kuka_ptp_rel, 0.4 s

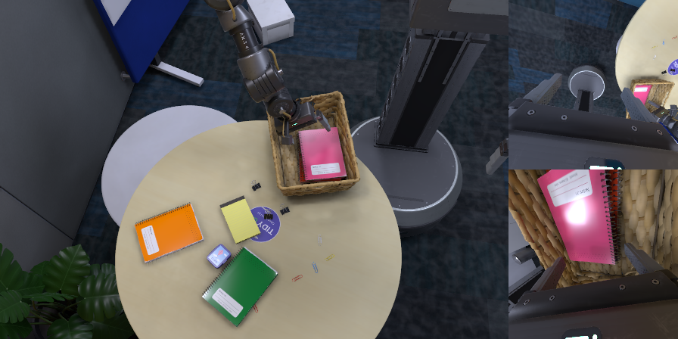R joints 63 76 -111 112 -40 4 -77, 275 -391 803, -11 43 -89, 23 -86 -45, 110. L joints 130 -3 -130 94 -46 38 -173, 518 33 1134, 0 0 -100, 0 -100 0, 110. Torso joints 799. Camera 972 -365 1879, -45 -14 -88, -17 98 -6

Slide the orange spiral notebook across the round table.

R: PTP_REL {A1 -0.02, A2 -0.31, A3 0.05, A4 1.73, A5 -0.69, A6 -4.28, A7 1.42}
L: PTP_REL {A1 0.03, A2 0.04, A3 0.02, A4 0.08, A5 0.00, A6 -0.04, A7 0.03}
